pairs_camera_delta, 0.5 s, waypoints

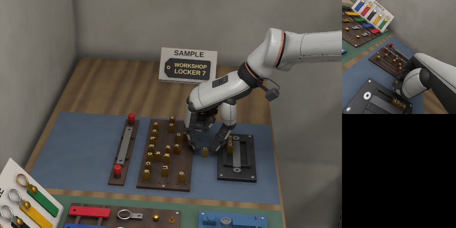R 84 74 1375, -8 86 51, -99 -11 2, 6, tips 21 47 176, 22 86 178, 9 62 105, -14 57 94, -30 55 85. Base. Camera 799, 3 -86 -51

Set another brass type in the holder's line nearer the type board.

position x=+0 y=+2 z=+1 rotation rx=+0.0 ry=+0.0 rz=+0.0 grip=-5 thumb thumb_x=+0 thumb_y=+3 thumb_z=+0 index index_x=+0 index_y=-4 index_z=+0 middle middle_x=+0 middle_y=+0 middle_z=+0 ring ring_x=+0 ring_y=+0 ring_z=-1 little little_x=+0 little_y=+0 little_z=+0
